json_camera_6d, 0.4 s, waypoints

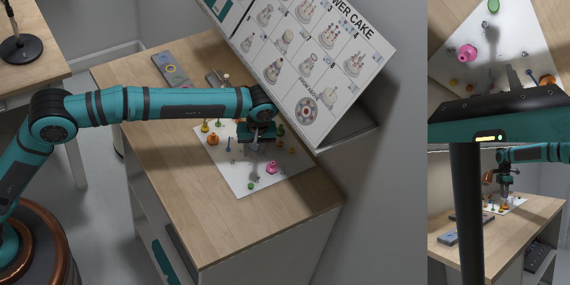R 120 28 1716, -5 61 79, -100 3 -8, 32. Camera 1415, 4 -61 -79
{"arm": {"position": [0.120, 0.028, 1.716], "rotation": [0.076, 0.794, -0.604, -0.996, 0.032, -0.084], "gripper": 0.032}}

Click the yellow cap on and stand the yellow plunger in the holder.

{"arm": {"position": [0.246, 0.010, 1.740], "rotation": [0.443, 0.722, -0.531, -0.895, 0.329, -0.300], "gripper": 0.032}}
